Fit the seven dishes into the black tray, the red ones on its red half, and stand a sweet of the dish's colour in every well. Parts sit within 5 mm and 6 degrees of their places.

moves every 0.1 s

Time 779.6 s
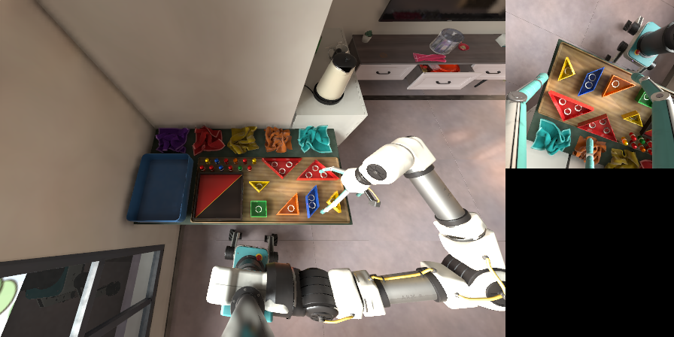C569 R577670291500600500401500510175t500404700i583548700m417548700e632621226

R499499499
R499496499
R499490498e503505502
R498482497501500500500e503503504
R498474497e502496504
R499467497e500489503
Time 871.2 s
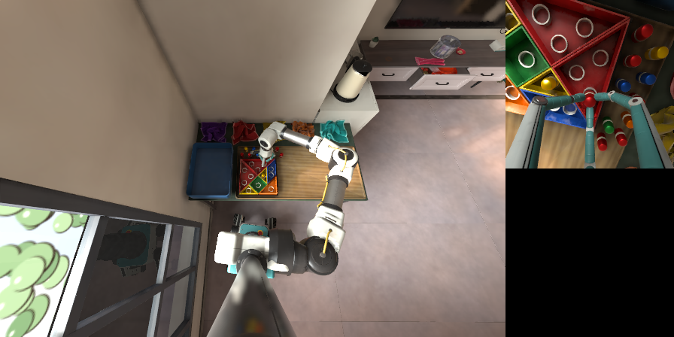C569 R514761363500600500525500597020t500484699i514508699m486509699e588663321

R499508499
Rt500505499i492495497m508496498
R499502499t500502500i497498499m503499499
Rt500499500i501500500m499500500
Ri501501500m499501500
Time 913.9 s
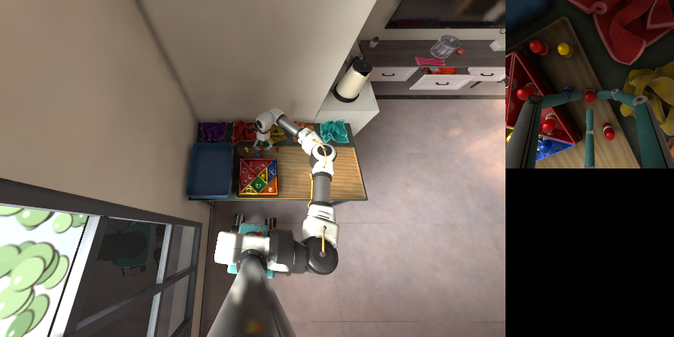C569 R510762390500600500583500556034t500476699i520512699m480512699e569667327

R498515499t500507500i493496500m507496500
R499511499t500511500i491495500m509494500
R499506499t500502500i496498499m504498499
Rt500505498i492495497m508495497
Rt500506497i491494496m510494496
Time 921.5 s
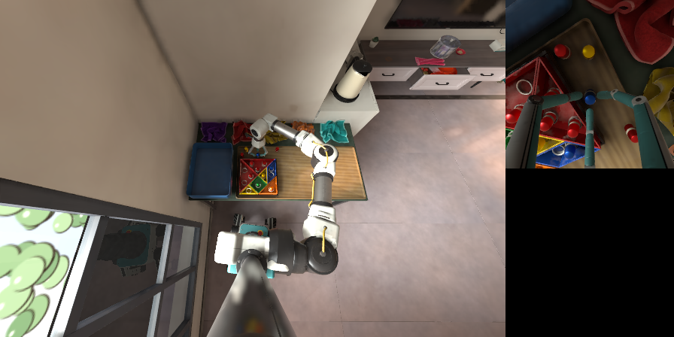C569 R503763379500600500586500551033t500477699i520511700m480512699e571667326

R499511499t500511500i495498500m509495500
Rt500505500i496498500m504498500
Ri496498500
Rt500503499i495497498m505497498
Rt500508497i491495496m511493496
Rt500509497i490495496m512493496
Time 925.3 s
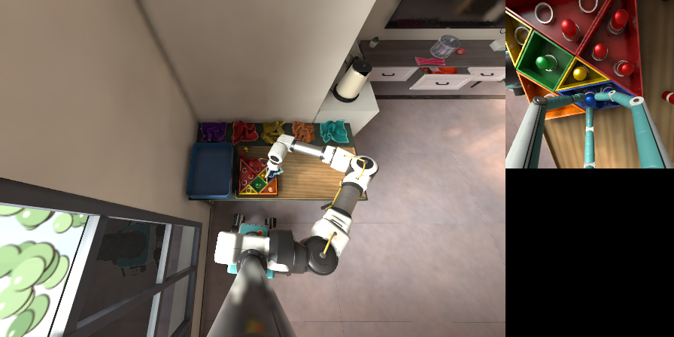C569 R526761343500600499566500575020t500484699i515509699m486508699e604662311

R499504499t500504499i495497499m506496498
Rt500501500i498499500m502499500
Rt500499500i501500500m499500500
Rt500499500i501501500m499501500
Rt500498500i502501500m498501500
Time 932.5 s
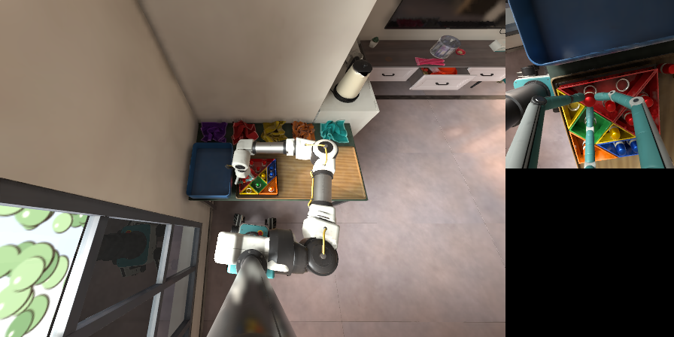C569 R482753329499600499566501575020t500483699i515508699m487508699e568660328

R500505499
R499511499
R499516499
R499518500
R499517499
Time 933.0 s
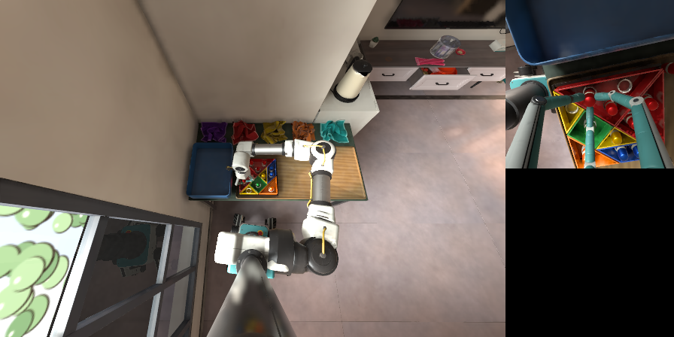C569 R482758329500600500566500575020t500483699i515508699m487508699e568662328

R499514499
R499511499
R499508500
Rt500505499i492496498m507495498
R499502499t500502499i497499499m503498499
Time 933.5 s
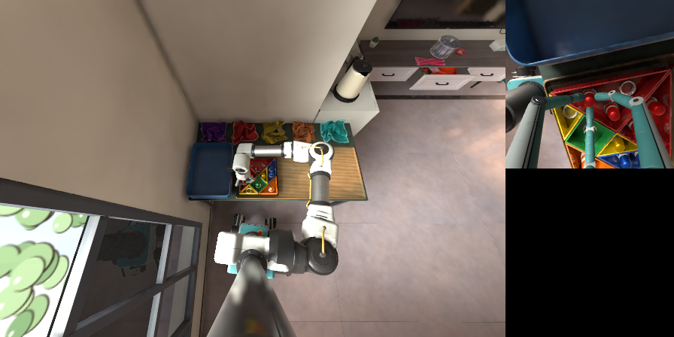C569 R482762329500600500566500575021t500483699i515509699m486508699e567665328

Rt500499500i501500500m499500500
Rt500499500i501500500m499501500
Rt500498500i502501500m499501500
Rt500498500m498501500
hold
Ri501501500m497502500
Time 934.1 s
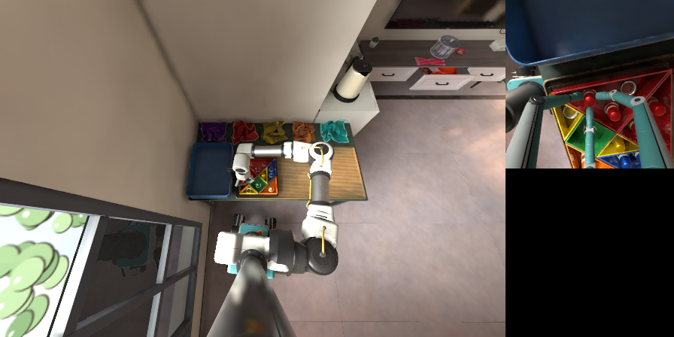C569 R482763329500600500566500575026t500480699i517510699m484510700e567665328

Rt500499500i501501500
Rm498501500
hold
Rt500499501
hold
Ri501500500
hold
R499498499
R499489499
R499480500
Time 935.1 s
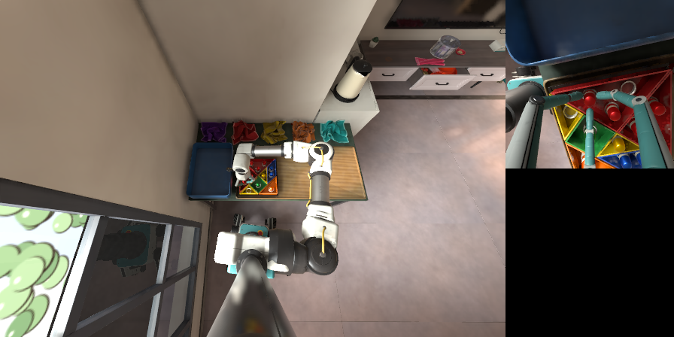C569 R482762329500600500566500575031t500478700i519511699m481511700e567665328

R499475503
R499476507t500499500i501501500m498501500
R498482516
R497489526
R495494540
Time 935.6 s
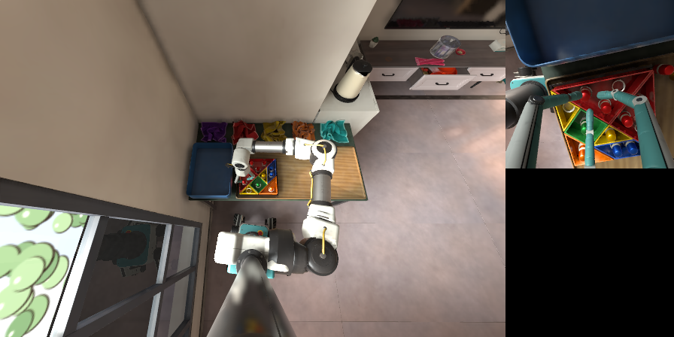C569 R481754333500600500566500575034t500477700i520512699m480512700e568661328

R494497552
R493498563
R492500569
R492502571
R493505570
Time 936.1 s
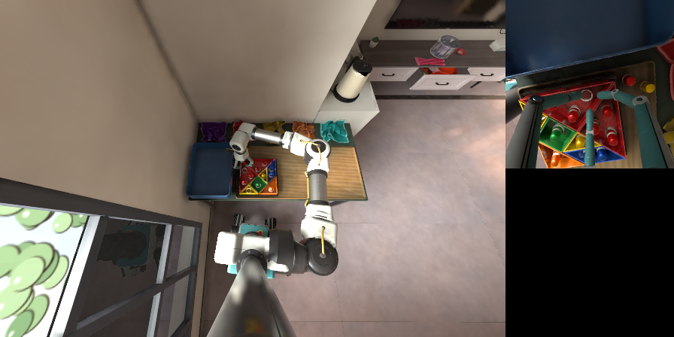C569 R479754354500600499566500575034t500477700i520512699m480512700e561662329

R494509563
R495513554
R496514540
R497513528501499501500
R498508516
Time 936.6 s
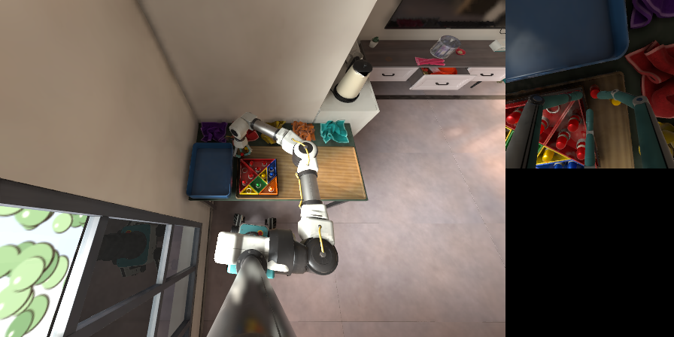C569 R477759377500600499566501575034t500477700i520512699m480512700e550666330

hold
R499501502501500500500
hold
hold
hold
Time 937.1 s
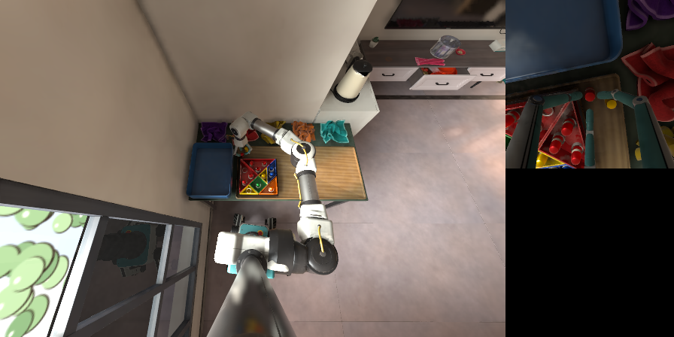C569 R477760379500600500566501576034t500477700i520512699m479512700e549667330

R498502499
R497506500
R497512499
R498516499t500504500i498499500m503498500
R499515499t500506500i493496500m507495500
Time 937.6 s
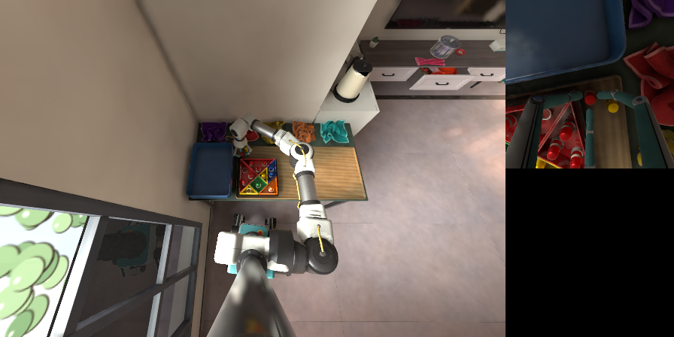C569 R476764379500600499566501575031t500479700i519511699m481511700e548669329

R499511499t500506500i491495500m509494500
R499506499t500506500i496498500m505497500
Rt500502499
Rt500506498i494496498m507496497
R500501499500500499500t500509497i489493496m512493495
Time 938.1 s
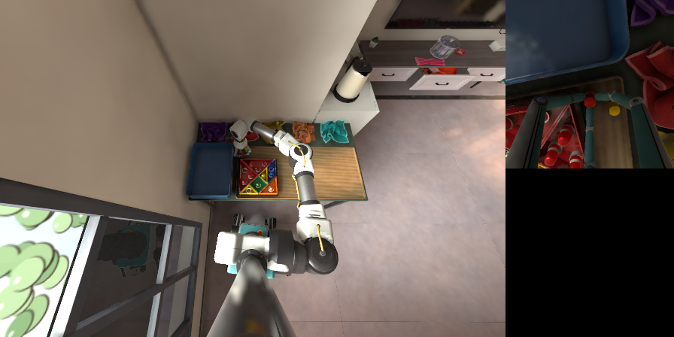C569 R476766379500600500566500576021t500484699i515509700m485509700e547671329

hold
Ri489494496
R499496499
R500491499
R499482500
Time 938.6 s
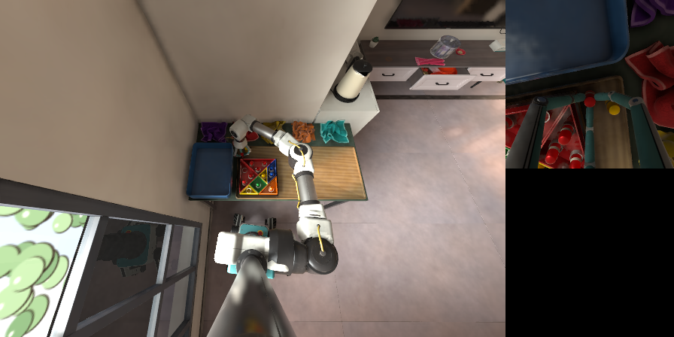C569 R476765379500600500566500576020t500484699i514508699m486508700e547670329

R500473499
R500468496
R501468491
R502474482
R504481471
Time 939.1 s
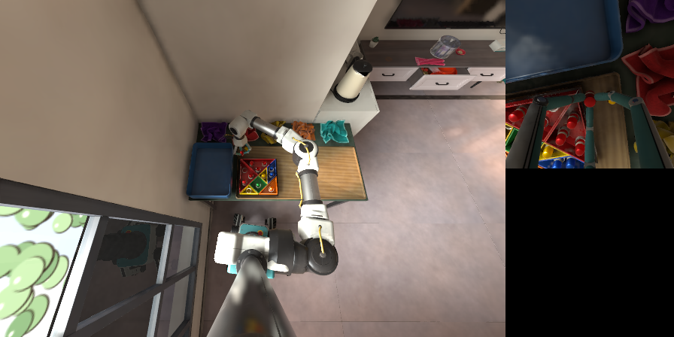C569 R477754376500600500566500575020t500484699i514508699m486508700e551664330

R507489456
R510495445e535491496
R511498442e532492496
R510501446499500500500
R507501457
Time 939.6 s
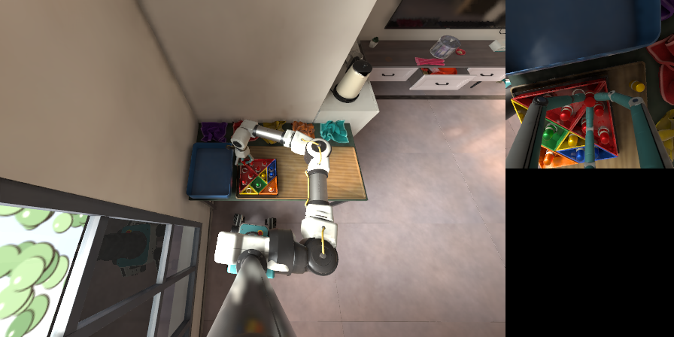C569 R481753357500600500565500576020t500484699i514508699m486508700e562661329

R505502469i488495496
R502500481499500500500
hold
hold
hold
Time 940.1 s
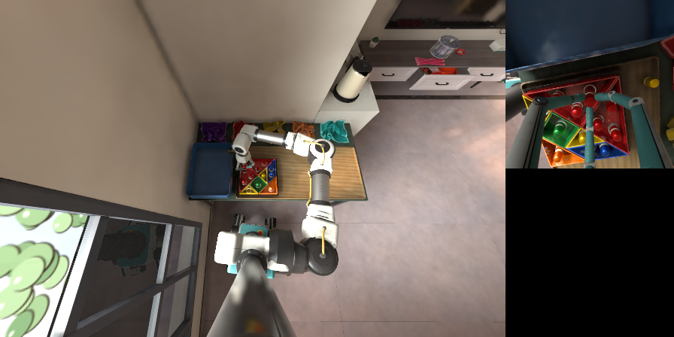C569 R482753351500600499566500576020t500484699i514509699m485508700e566661329

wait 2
R498502499
R497506499
R497512499
R497516499501500500500
R498518499
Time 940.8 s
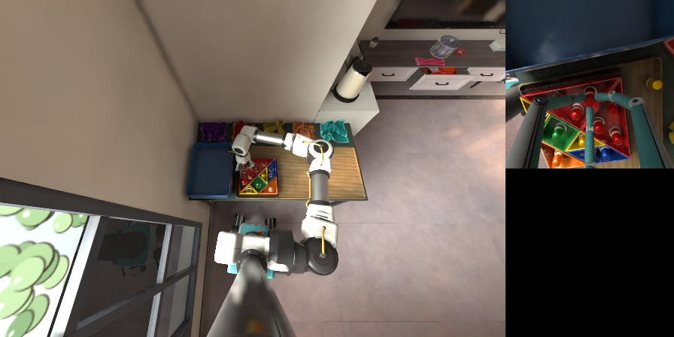C569 R481756351500600499566500576020t500484699i514509699m485508700e565662329

R499517499
R499514499
R499511499
R499508499
R499505499t500505498i492496497m509496497
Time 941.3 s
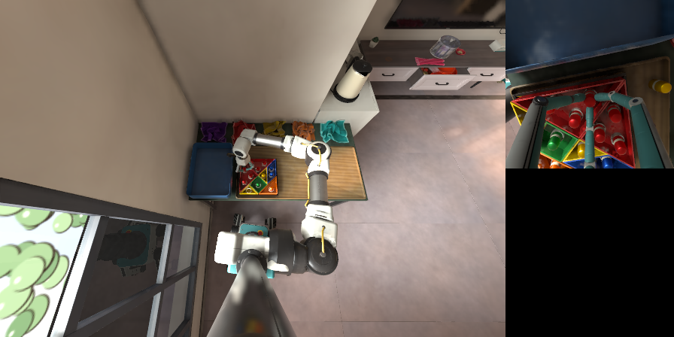C569 R481762351500600500566500576020t500484699i514509699m485508700e564665329

Rt500502499i497498499m503499499
Rt500499500i501500500m499500500
Rt500499500i501501500m499500500
Rt500498500i502501500m499501500
Rt500497500i502501500m498501500
Rt500496500i503502500m497502500
Ri502501500
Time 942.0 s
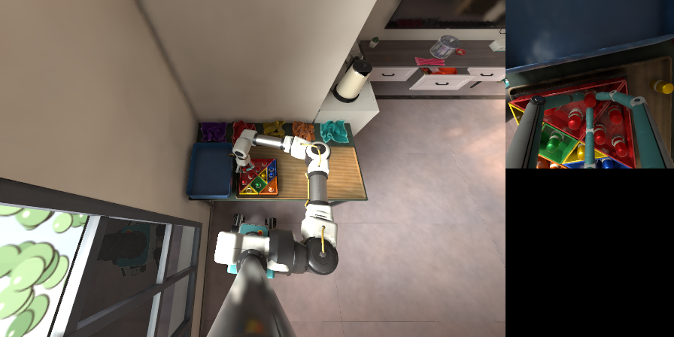C569 R481763351500600500566500576028t500480699i517511700m482510700e564666328

hold
hold
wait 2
R499489499
R499479500
R500474503
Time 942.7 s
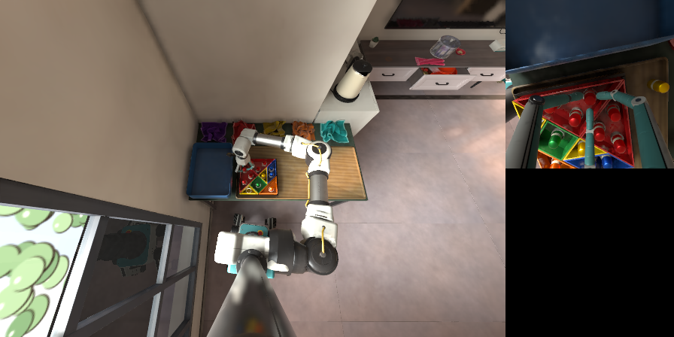C569 R481760351500600500566500576031t500478699i518511700m481511700e564665329

R500476507t500498500i502500500m499500500
R501483517
R501489527
R502494541
R503498553
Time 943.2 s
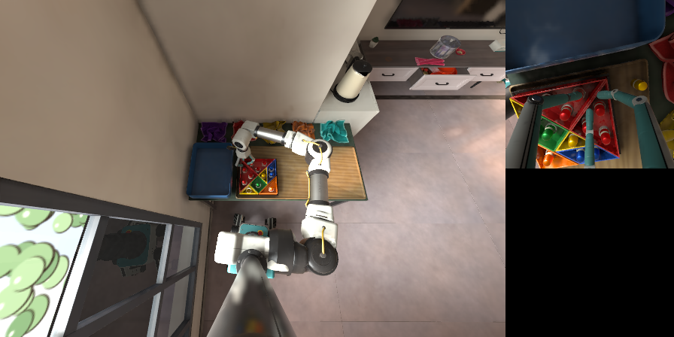C569 R482754361500600500566500575034t500477699i520511700m480511700e563662329

R503501563
R503505567500500500500
R503509563
R503513555
R503514541
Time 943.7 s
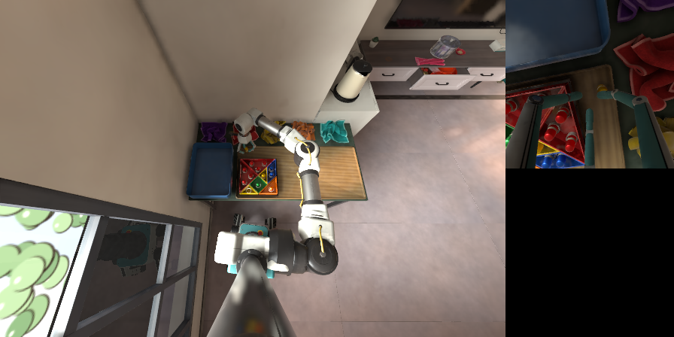C569 R483757384500600499566501575034t500477699i520511700m480511700e552665330

R502512528
R501507516
hold
hold
R500500500
hold
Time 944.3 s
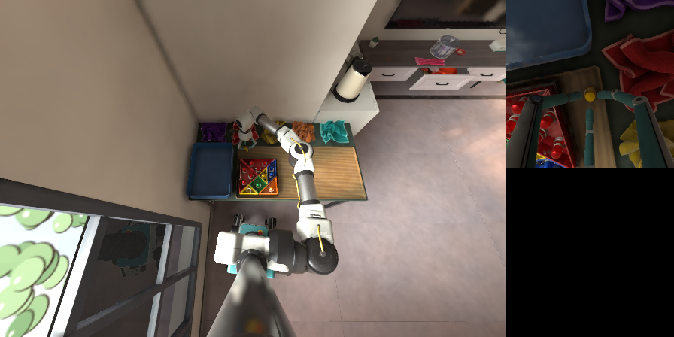C569 R484760390500600500566500576034t500477699i520511700m480511700e547668330

hold
R498501500
R497504500
R497510500
R498514499t500502500i497499500m503498500
R499514499t500508500i492496500m505497500
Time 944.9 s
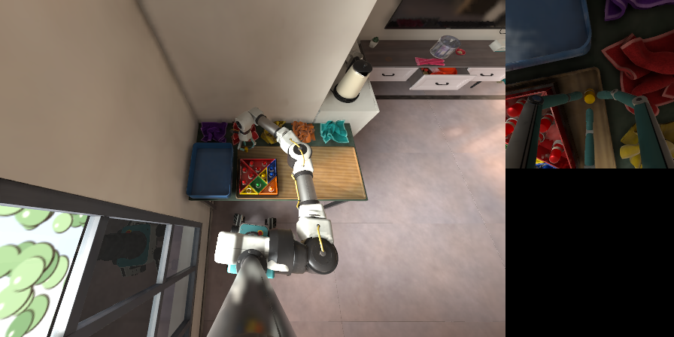C569 R483763390500600500566500575033t500477699i520511700m480511700e546669329

R499510499t500511500i491495500m505497500
R498506499t500505500i495497500m505497500
Ri499499500m502499500
Rt500503498i494496497m508496497
Rt500508497i489494495m513493495
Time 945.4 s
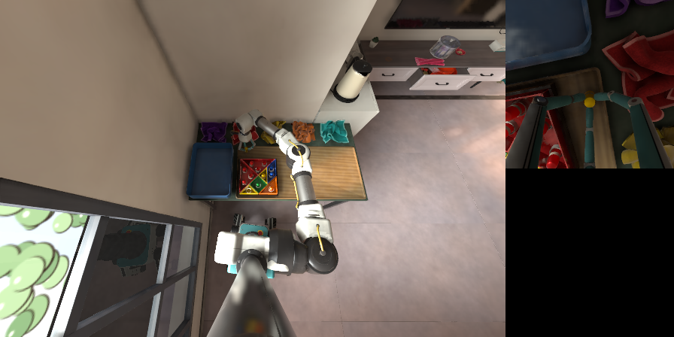C569 R483766391500600500566500576021t500484699i514508700m484509700e545671329

hold
R499499499
R499494499i490495497m511493496
R499488499
R499476499t500506499i491496498m510494497
R499467498t500505499i493497498m508495497
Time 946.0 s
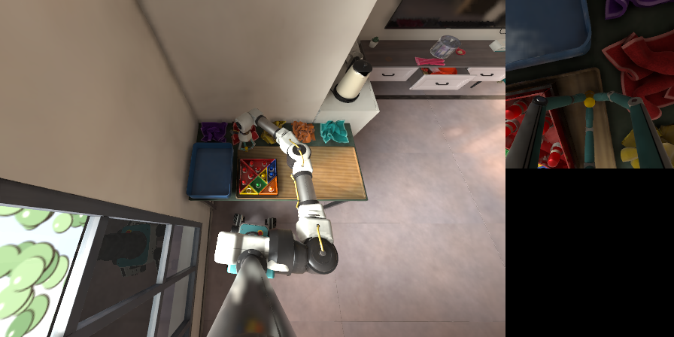C569 R483763390500600500566500575019t500484699i513507699m485508700e545670329

R500461496
R501461492500501499500
R501468482500502499500
R502476472500503500500
R502486458500504500500
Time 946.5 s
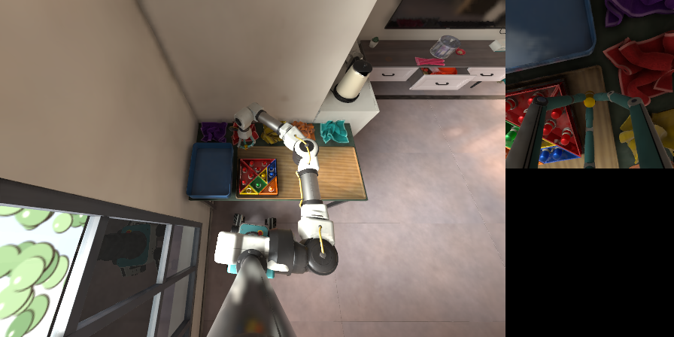C569 R483750386500600500567500575020t500484699i513508699m484508700e552662330

R504492446500506500500
R504496435499507500500
R505498427499507500500
R505498423499507500500e535493493
R506499422499508500500t500506498i491497497m510495496e531494493
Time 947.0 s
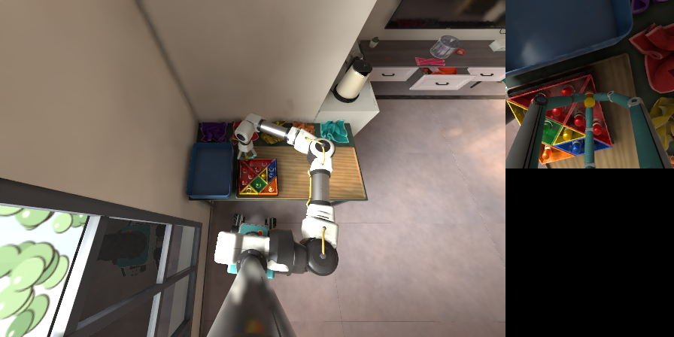C569 R485749363500600501573500569020t500484699i513508699m484508700e566659329

R505499421499508500500t500507498i490496497m511494496e525493494
R505499421498508500500t500506498i491497497m510495497e522497494
R505500423498508500500t500504498i492497497m509495497
R505502426499507500500t500505499
R504506434499506500500t500504499
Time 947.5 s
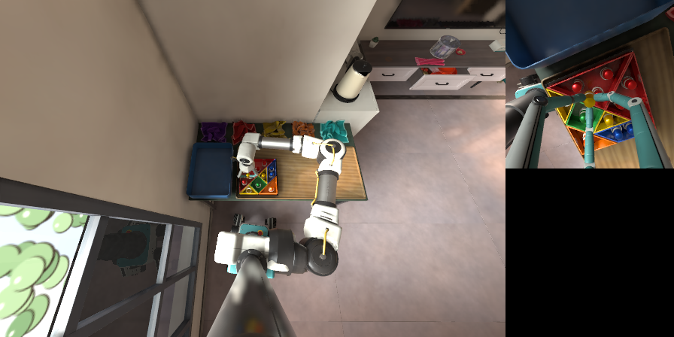C569 R488749333499600500580500561020t500484699i513508699m484508700e575657327

R503509444499505499500i493497498
R502509457499504499500
R502509470499503499500
R501506481499502500500
hold
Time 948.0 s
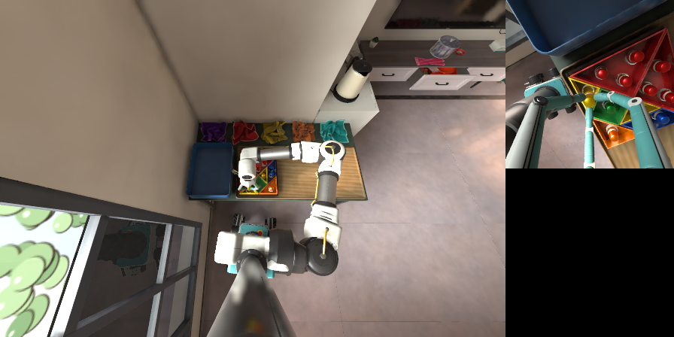C569 R489752317500600500583500556020t500484699i513508699m484508700e575660327

hold
hold
hold
R497502500
R496507501501500499500
R495513501
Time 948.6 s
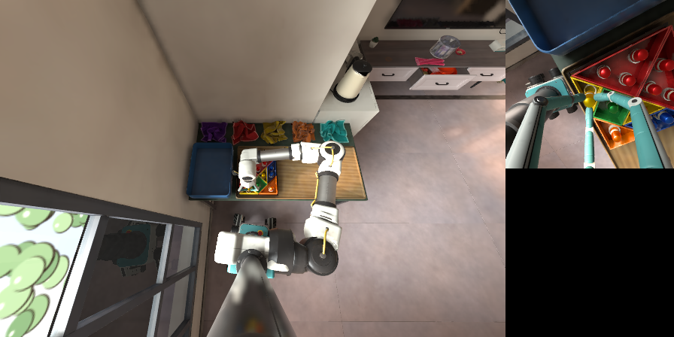C569 R489754316500600499583501556020t500484699i513508699m484508700e575661327

R496517500
R498518500
R500517499
R500514499
R499511499
